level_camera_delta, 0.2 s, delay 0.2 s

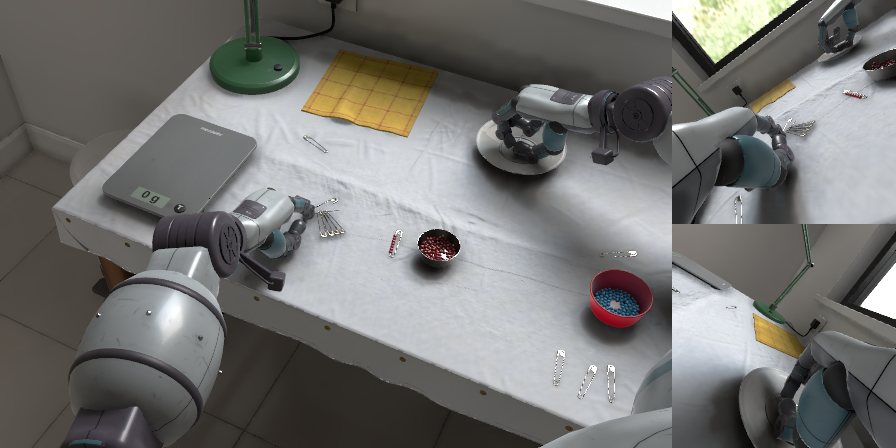R 302 865 988, -26 94 23, -70 -35 63, 0, tips 24 48 132, 28 66 135, 9 55 80. L -81 888 773, 9 96 25, -35 26 -90, 0, tips 44 -95 117, 40 -136 150, 8 -50 80. Camera 877, 0 73 68, 100 -1 0

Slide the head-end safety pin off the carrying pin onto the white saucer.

R498503501492501491501t501503499i501497498m500500500 L499512500494500503500t500500500i498514504m500500500
